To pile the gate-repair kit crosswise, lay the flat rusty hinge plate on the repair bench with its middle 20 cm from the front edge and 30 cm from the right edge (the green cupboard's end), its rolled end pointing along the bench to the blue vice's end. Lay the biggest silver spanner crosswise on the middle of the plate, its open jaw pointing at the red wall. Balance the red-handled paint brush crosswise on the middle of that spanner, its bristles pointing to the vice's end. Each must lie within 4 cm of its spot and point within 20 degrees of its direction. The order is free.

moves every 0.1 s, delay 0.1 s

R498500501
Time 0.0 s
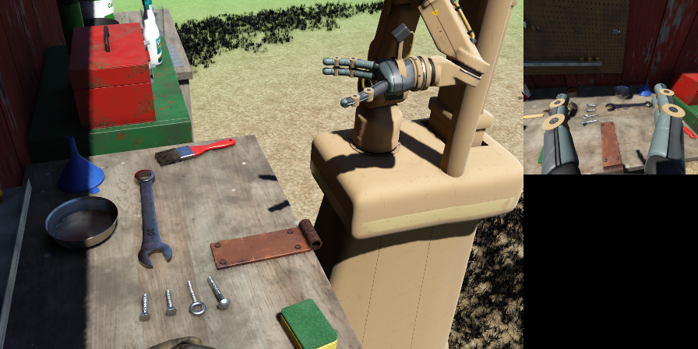C535 R534589451401507488487492599106t500437622i510562623m490562623e572560502

R498497501
R499490501e500491500
R499482501e500482499
R498479501e501478499
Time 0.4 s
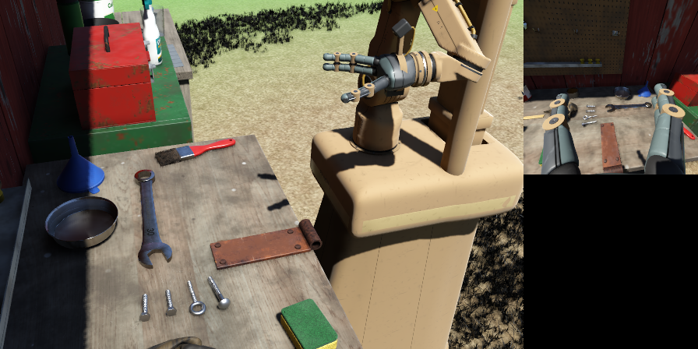C535 R534586451401507488487492599106t500437622i510562623m490562623e571559502

R498481501e501479498
R499487501e501485498
hold
hold
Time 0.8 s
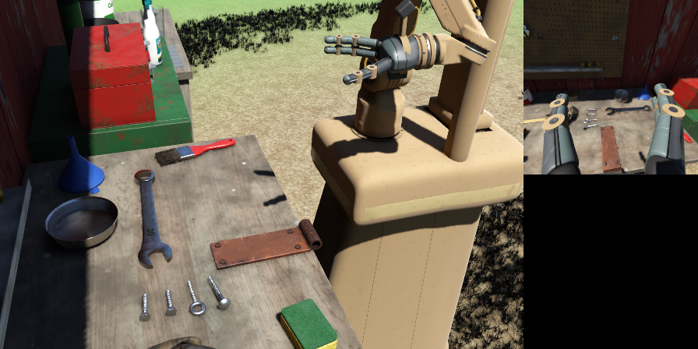C535 R534579451401507488487492599106t500437622i510562623m490562623e572550502

hold
hold
R498500501
R497500500
R496501498503499500500
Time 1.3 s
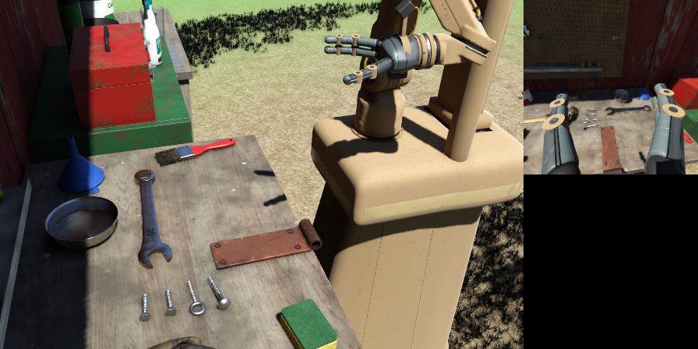C535 R534579451401507488487492599106t500437622i510562623m490562623e572550502

R494502496506499500500
R491503494509498500500
R488505491513497500500
R485507488516496500500
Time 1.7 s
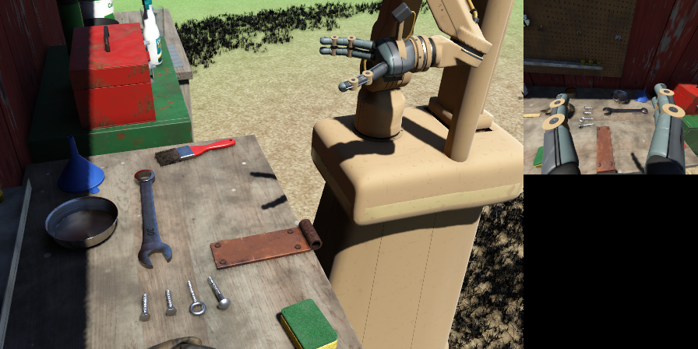C535 R531580448401508486485481597106t500437622i510562623m490562623e571550501

R482510486519495499500
R479514485522494498500
R476517484524493497500
R474520483525492496500
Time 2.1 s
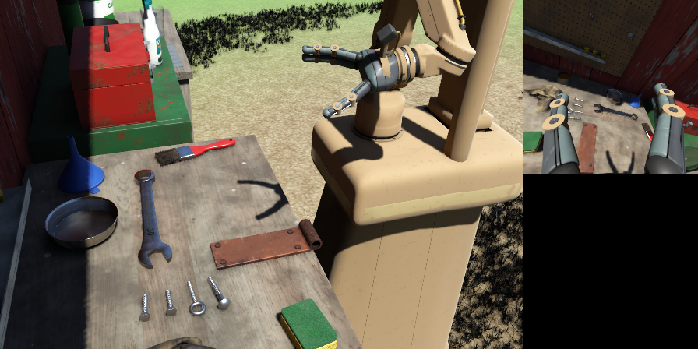C535 R523585442403514483478454586106t500437622i510562623m490562623e571551498

R472525484527490495500
R469529485528488493500
R468532488528486492500
R468536490527484490500
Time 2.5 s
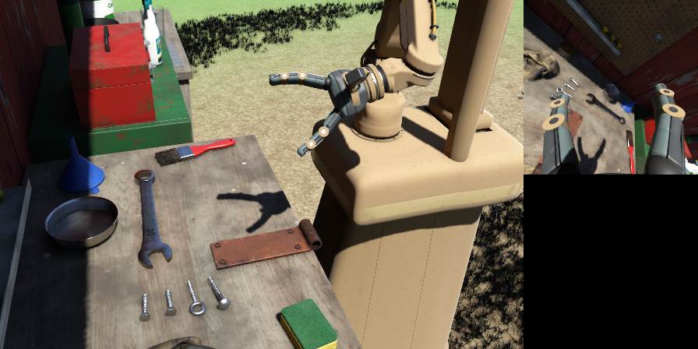C535 R511597434407531478462427556106t500437622i510562623m490562623e568552494

R468538493525482489500
R469538496523480489500
R471537500520478488500
R473535502516476488500
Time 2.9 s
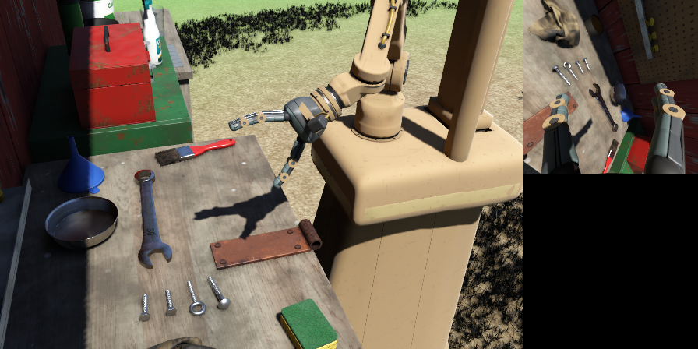C535 R498614431421554470440421514106t500437622i510562623m490562623e561553490

R475531504512475490500
R483514493504471494500
R504482465494463501500
R531453443489456505500
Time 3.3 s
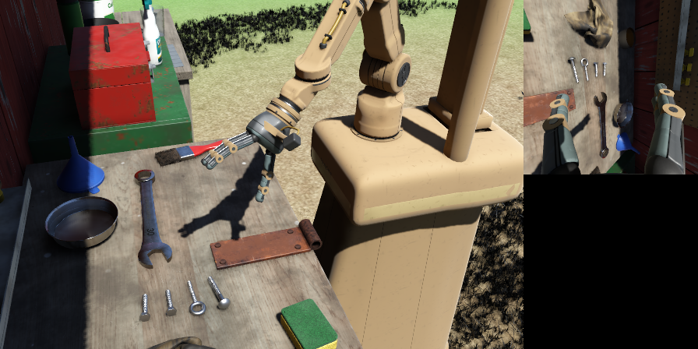C535 R490623428445566449434428478106t500437622i510562623m490562623e552556490

R552445444492453506500
R557463464501455503500
R545500483509461497500
R530535497515467490500
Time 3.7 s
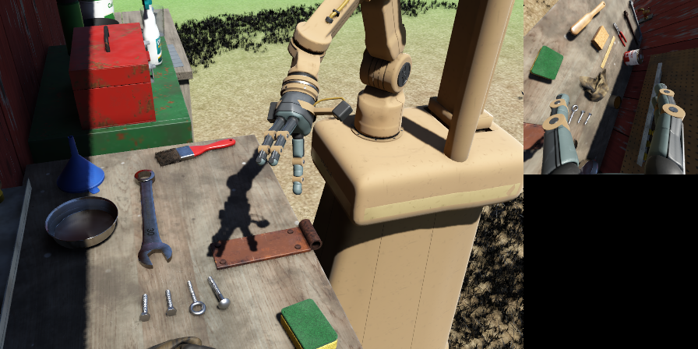C535 R512606408485561423463424447106t500437622i510562623m490562623e553555491

R521552508518470486500
R517554519518472486500
R515550528518474486500
R514545535518475487500
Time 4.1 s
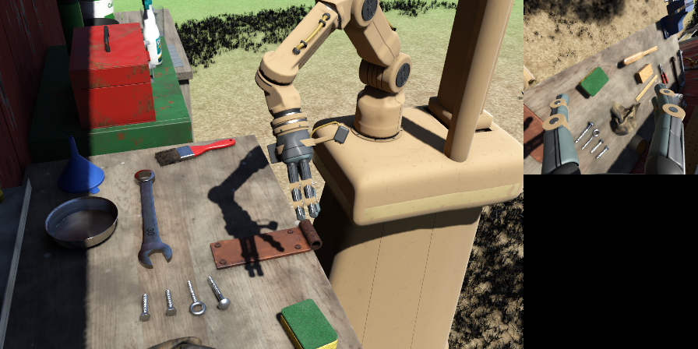C535 R522628413529578444481447417106t500437622i510562623m490562623e542564482

R511540539517477488500
R507535541516479489500
R505530542515480490500
R503526541514481490500
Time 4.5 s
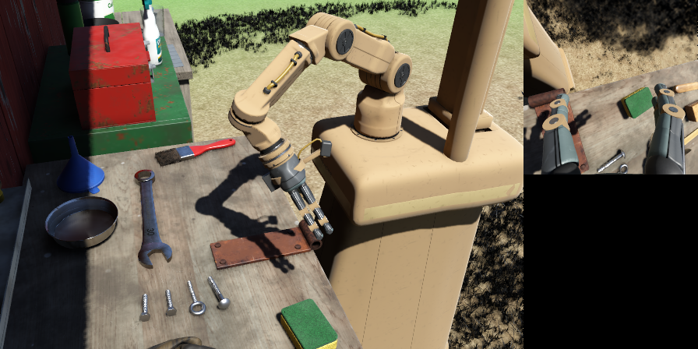C535 R526645430556580477504470405106t500437622i510562623m490562623e532577476

R501522539513483491500
R500517536511486493500
R499513531509488495500
R498511526507489495500
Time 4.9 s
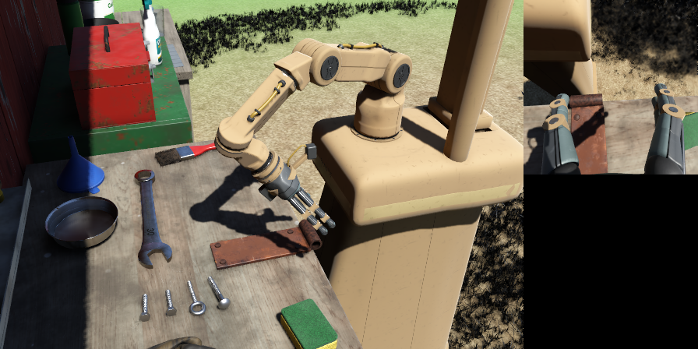C535 R527653447568573505523485404106t500437622i510562623m490562623e526589475

R498508520506492496500
R499506515505494498500
R499503510503496499500
hold
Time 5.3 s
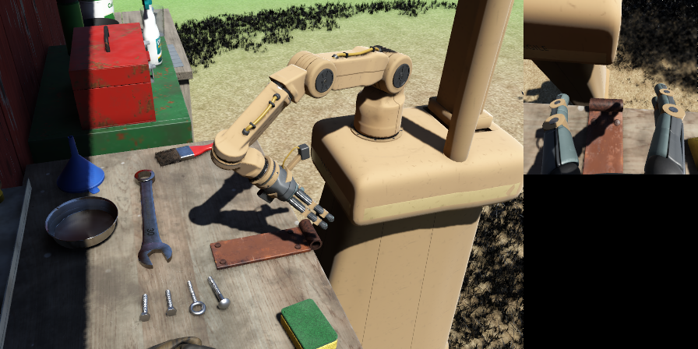C535 R527657455570569519533491406106t500437622i510562623m490562623e524595474

hold
hold
R501506502t500504500i500496500m500496500
R501513502500500499500t500510500i500490500m500490500
R501520503t500507502i500495501m500495501
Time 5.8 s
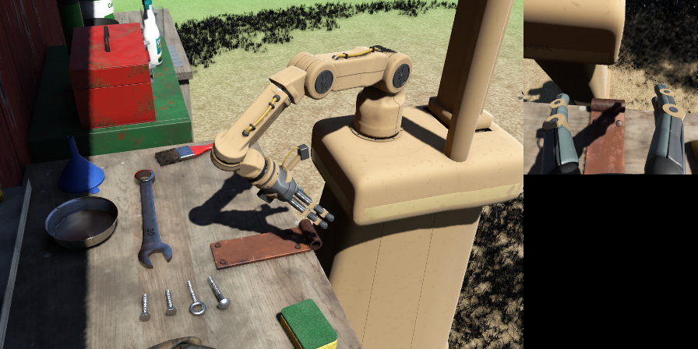C535 R527658455570568520534492406106t500437622i510562623m490562623e524596474

R501524504500500499500t500500499i500500499m500500499
R501526504500500499500t500501499i500498499m500498499
R501526503500499499500
R500524502t500504500
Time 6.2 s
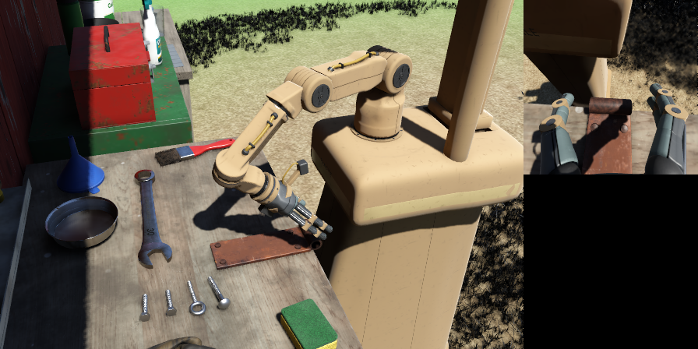C535 R527668456572567520534491406099t500443623i510556623m490556623e523604474

R500519501t500510502i500493502m500493502
R500513501t500501500i500499500m500499500
R500509501
Ri500502499
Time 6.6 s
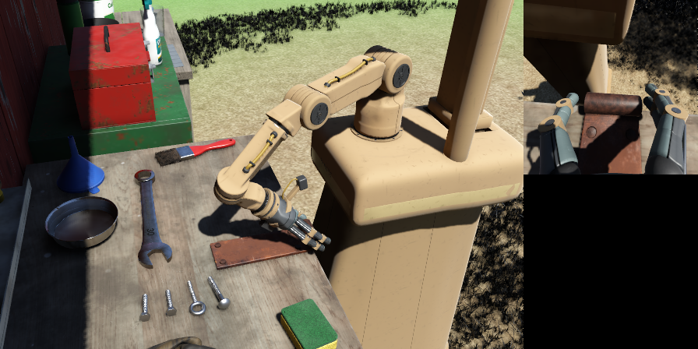C535 R528676457572566521535491407086t500450623i510550624m490550624e523612474

R499501500m500502500
Ri500501500m500501500
hold
hold
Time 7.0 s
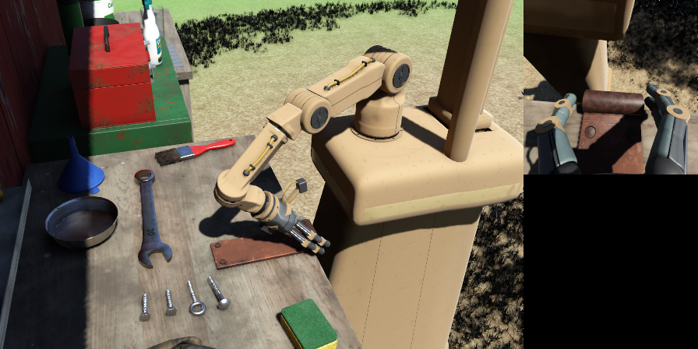C535 R528677456572567520535491407092t500446622i510553623m490553623e523614474

hold
R500499502
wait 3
Rt500506500i500494500m500495500
R499500501t500512500i500489500m500489500
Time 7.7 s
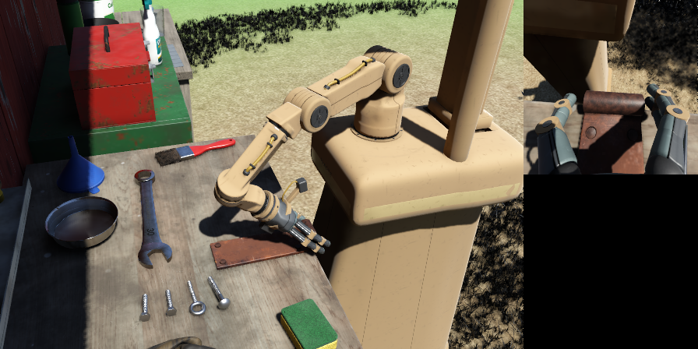C535 R528677457572567520535491407091t500447622i510553623m490552623e523613474

Rt500512500i500488500m500488500
Ri500488500m500488500
Rt500504500i500488500m500488500
Rt500504500i500501500m500501500
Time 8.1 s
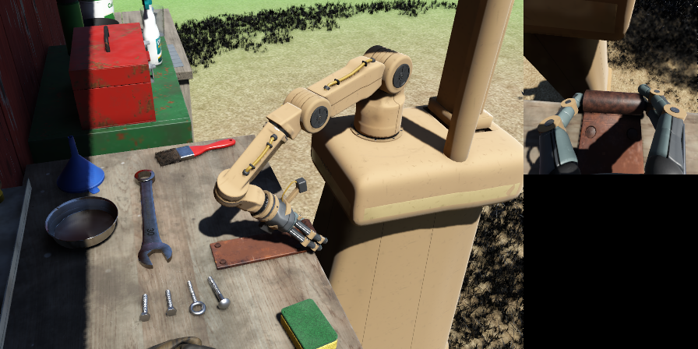C535 R527677457572567520535491407068t500458622i510540623m490541623e523614474

Rt500505500
Rt500508500
Rt500501500i500494500m500494500
Ri500491500m500492500
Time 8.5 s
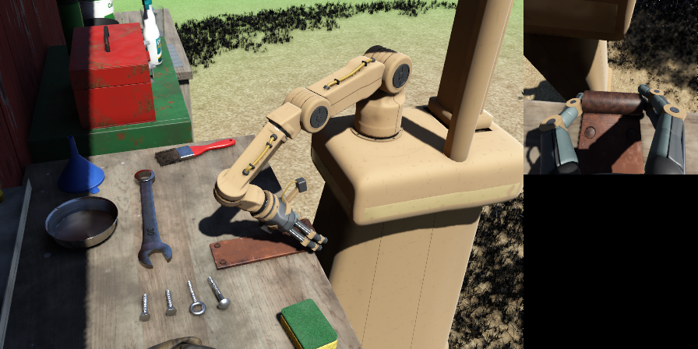C535 R527677457572567520535491407064t500463622i510542623m490542623e523614474

Rt500501500i500490500m500491500
Rt500503500i500495500
Rt500505500
Rm500493500
R500500501i500497500
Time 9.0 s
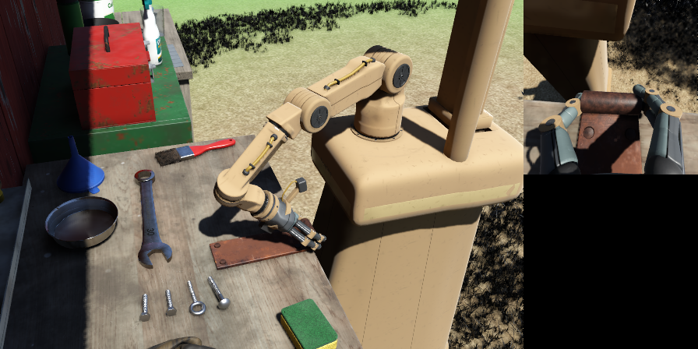C535 R527677457572567520535491407061t500461622i510535623m490538623e523613474

Rt500505500
Rt500506500i500496500
Rt500505500i500494500m500493500
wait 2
R500500500500503500500
R499500498501506500500
R498499495501509499500t500508499i500494499m500492499
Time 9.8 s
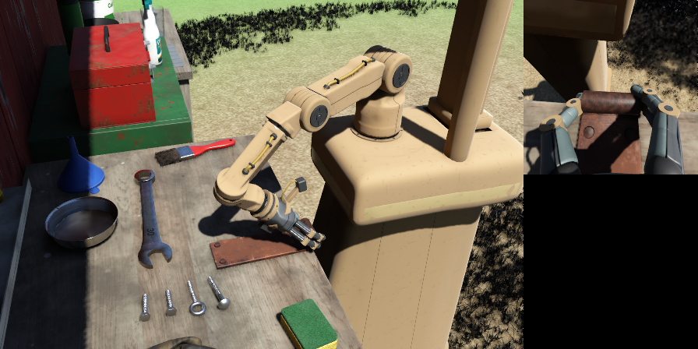C535 R527677457572567519533491406057t500462622i510532624m490535623e523613474

R496498493501512499500
R493497491500516499500
R491496491500519498500t500509499i500495499m500491499
R490495491500520498500
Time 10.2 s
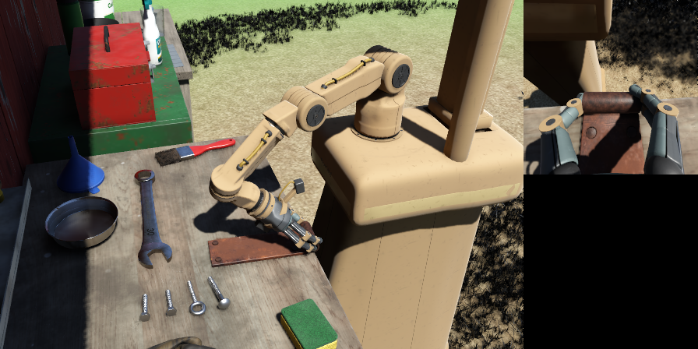C535 R526676453575566507517491402054t500463622i510530623m490534623e522614477

R489495491500520498500t500510499i500496499m500488498
R487497492500521498500t500511499i500495499m500486498
R486498492500522498500
R484499492500522499500t500513499i500494499m500485498
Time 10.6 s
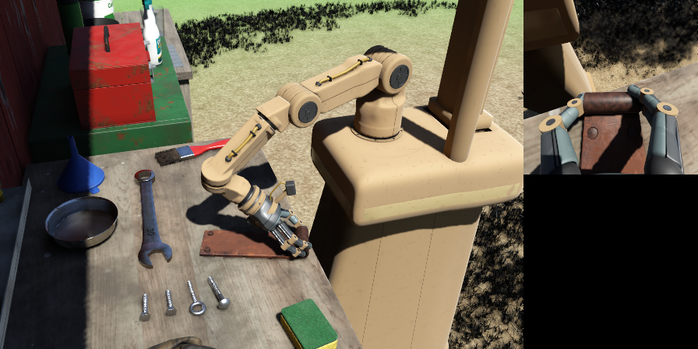C535 R522675448576563486489491401053t500464622i510528623m490535623e519614481

R483499493499521499500t500516498i500492499m500482498
R482499494499520499500t500517497m500481497
R480497495499521499500
R479497497499521499500t500518497m500479496
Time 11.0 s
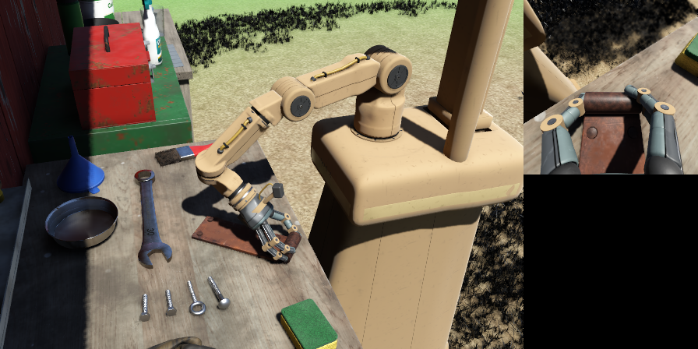C535 R515675445570561463460491409049t500466622i510523622m490535623e516612485

R478499498500520499500i500495499m500478496
R476499500500520499500t500519497m500477496
R475499501499521500500t500519496i500494499m500476496
R474499504499521500500t500520495i500493498m500475495
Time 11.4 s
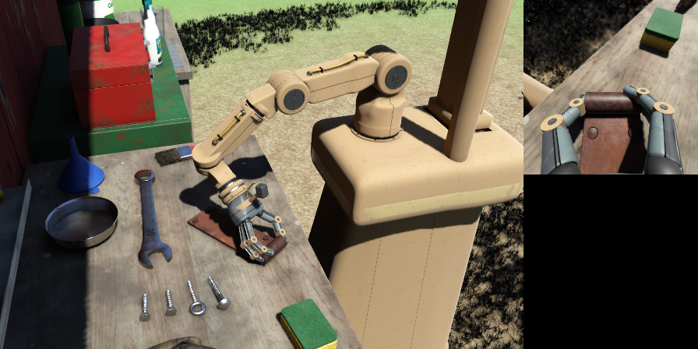C535 R506675443557560444435491424047t500467622i510523622m490535623e514611490

R472498506500520500500t500521495i500493498m500478496
R469498509500520500500
R468499512500520500500t500522495i500493499m500477496
R467499517501519500500
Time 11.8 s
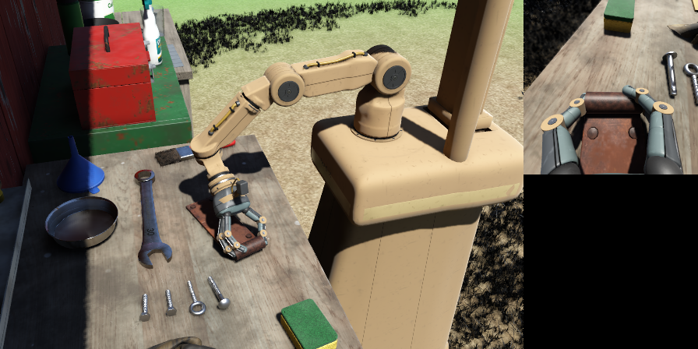C535 R493675444538559429416491447045t500468621i510521622m490535623e513609495

R468499520502516501500t500523494i500492498m500475495
R473501519502512501500
R479503517502508500500
R486503514502504500500
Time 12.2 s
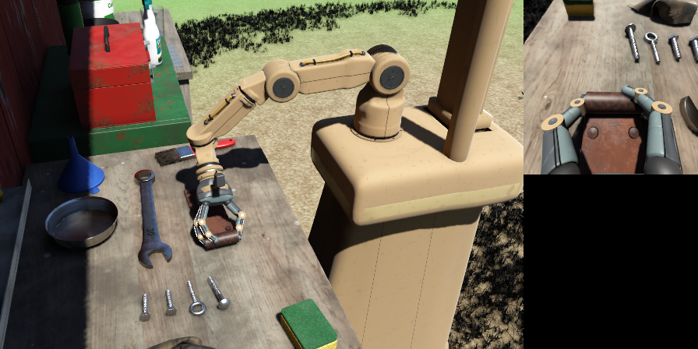C535 R480676452521561424406490467044t500469621i510520622m490535622e511610501

R491502511501502500500
hold
hold
hold
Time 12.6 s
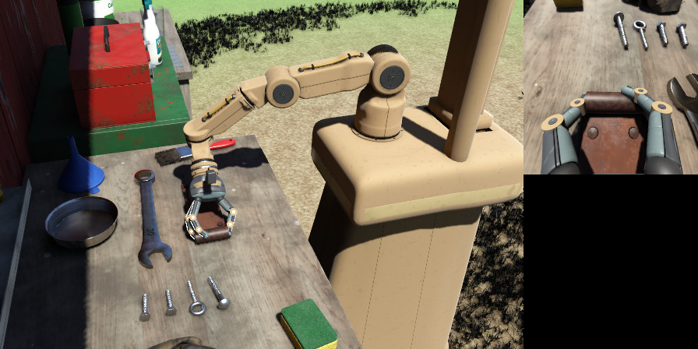C535 R476677455517562423405490471044t500469621i510520622m490535622e512615504

hold
R499499501500500500500
hold
hold
